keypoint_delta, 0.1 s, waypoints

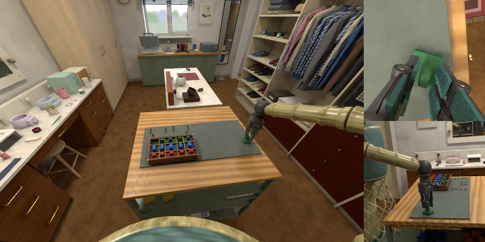R 473 645 625, 0 100 0, 95 0 -33, 24. Base. Camera 718, 0 64 77, 100 0 0

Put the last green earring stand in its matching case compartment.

R500507500501499501500499501 B500500500
